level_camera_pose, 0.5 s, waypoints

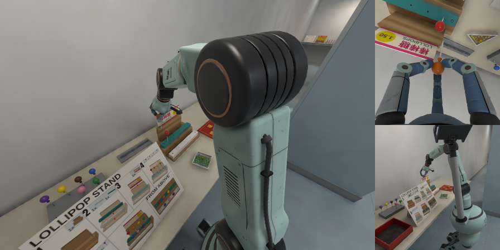R -150 388 550, -31 89 34, -77 -3 -64, 20, tips 0 -18 145, 16 9 146, -16 9 146. Base. Camera 670, 0 63 77, 100 0 0
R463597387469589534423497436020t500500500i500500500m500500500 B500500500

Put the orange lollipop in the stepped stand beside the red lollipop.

R477612401475589539414497450006t500508496i487494494m513493494
